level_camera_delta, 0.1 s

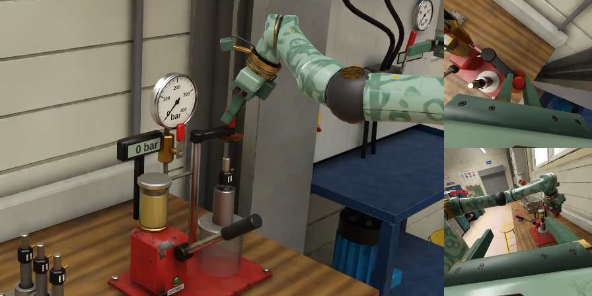R 469 324 1522, -76 7 -65, -65 -1 76, 110. L 45 467 1482, -44 89 15, 34 0 94, 21. Camera 1634, 2 34 94, 100 -6 0

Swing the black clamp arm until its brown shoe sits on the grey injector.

R503499497500500500500 L511502477498519498479
